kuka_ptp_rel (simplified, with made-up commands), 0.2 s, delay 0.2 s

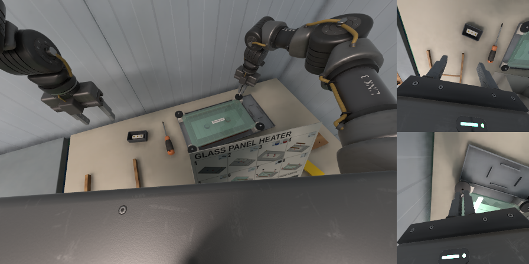R joints 94 19 -116 55 -71 18 -8, 658 -276 932, 1 1 -100, -69 -72 -1, 8. L joints 132 47 -119 136 -72 22 4, 389 304 1102, 0 0 -100, 16 -99 0, 70. Torso joints 776. Base. Camera 117 -4 1454, 49 -3 -87, -6 -100 0

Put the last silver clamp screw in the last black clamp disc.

R: PTP_REL {A1 -0.49, A2 -0.11, A3 -0.07, A4 -0.33, A5 0.37, A6 -0.15, A7 -0.09}
R: GRIP(0.3)
